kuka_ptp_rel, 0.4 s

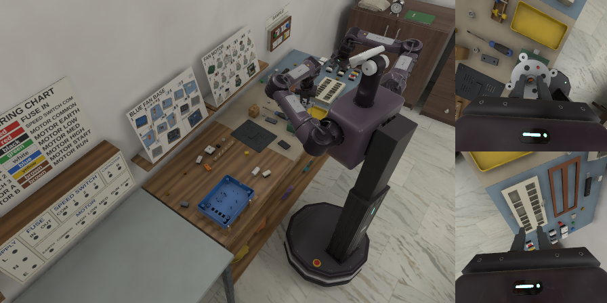R joints 128 74 -127 97 -76 -6 21, 516 -477 237, 30 -16 -94, 95 1 30, 24. L joints 106 -5 -102 82 -69 12 122, 454 -145 215, 10 -15 -98, -84 -54 0, 24. Torso joints 760. Base. Camera -436 1002 1440, 54 -37 -76, -61 -79 -6

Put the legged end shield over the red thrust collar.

L: PTP_REL {A1 -0.69, A2 -0.17, A3 -0.38, A4 -0.41, A5 0.18, A6 -0.60, A7 0.66}
L: GRIP(0.4)
